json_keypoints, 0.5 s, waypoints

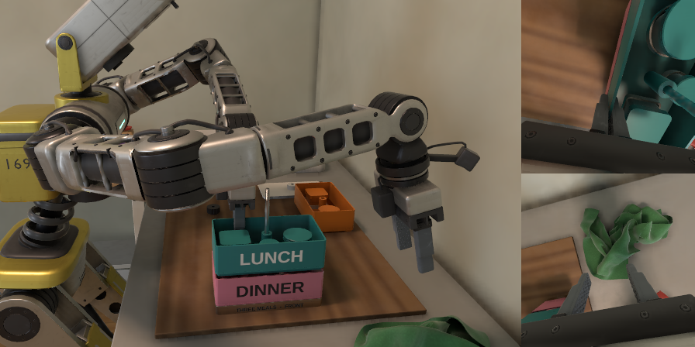R 575 -411 984, 25 0 -97, 0 -100 0, 56. L 343 -157 901, -1 1 -100, 0 -100 -1, 3. Base. Camera 260 -951 1310, 15 93 -34, 99 -15 2
{"right": {"points": [544.2, -410.4, 1100.5, 574.6, -372.5, 984.4, 574.6, -448.5, 984.5]}, "left": {"points": [343.6, -157.7, 1021.0, 342.9, -168.5, 901.0, 342.8, -145.7, 901.1]}, "base": [0.0, 0.0, 0.000]}

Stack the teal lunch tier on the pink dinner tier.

{"right": {"points": [543.9, -410.3, 1100.5, 574.4, -372.4, 984.3, 574.4, -448.5, 984.5]}, "left": {"points": [343.2, -156.7, 1012.0, 343.0, -167.6, 892.0, 343.0, -147.6, 891.9]}, "base": [0.1, 0.0, 0.000]}
